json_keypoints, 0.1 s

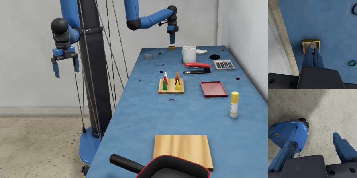R 331 -390 968, 0 0 -100, 0 -100 0, 94. L 116 537 916, 0 -1 -100, 46 -89 0, 4. Base. Camera 1563 -890 1370, -75 54 -37, 61 79 -7
{"right": {"points": [330.6, -389.8, 1087.8, 330.6, -332.8, 967.8, 330.5, -446.8, 967.8]}, "left": {"points": [116.5, 538.1, 1036.3, 122.0, 526.7, 916.3, 110.9, 548.2, 916.2]}, "base": [0.0, 0.0, 0.000]}

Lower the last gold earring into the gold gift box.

{"right": {"points": [330.7, -389.7, 1087.7, 330.7, -332.8, 967.7, 330.7, -446.8, 967.7]}, "left": {"points": [115.6, 537.7, 1021.0, 120.1, 528.4, 901.1, 110.9, 546.4, 901.0]}}
